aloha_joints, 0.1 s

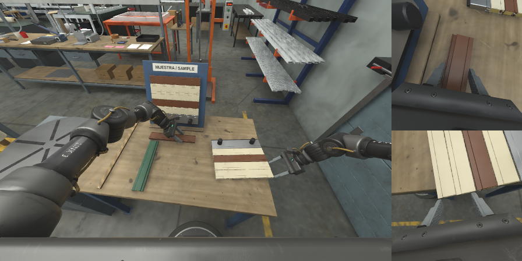R joints 83 64 -127 88 -32 28 -153, 434 -420 17, -1 55 -84, 100 2 0, 68. L joints 76 9 -119 38 -34 44 -137, 652 95 18, -6 -58 -81, -99 11 0, 55. Torso joints 824. Base. Head 0 49. Camera 128 0 677, 66 0 -75, 0 -100 0
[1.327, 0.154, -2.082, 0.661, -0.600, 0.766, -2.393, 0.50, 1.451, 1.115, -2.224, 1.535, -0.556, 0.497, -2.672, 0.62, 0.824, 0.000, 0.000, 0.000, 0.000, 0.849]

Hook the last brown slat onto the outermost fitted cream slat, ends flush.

[1.359, 0.197, -2.048, 0.763, -0.625, 0.710, -2.382, 0.41, 1.452, 1.117, -2.224, 1.538, -0.556, 0.495, -2.672, 0.62, 0.824, 0.000, 0.000, 0.000, -0.001, 0.850]
